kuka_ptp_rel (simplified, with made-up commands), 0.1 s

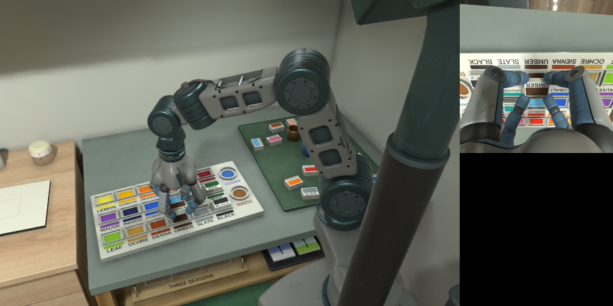R joints 16 -72 19 100 0 61 12, 438 272 67, 0 0 -100, 73 68 0, 43, tips 0 -30 156, 30 0 157, 0 32 157, -31 0 157. Torso joints 530. Base. Camera -250 427 774, 72 -31 -62, -39 -92 0

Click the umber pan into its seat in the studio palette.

PTP_REL {A1 0.16, A2 -0.21, A3 0.24, A4 0.51, A5 0.00, A6 -0.75, A7 0.04}
GRIP(28.1)
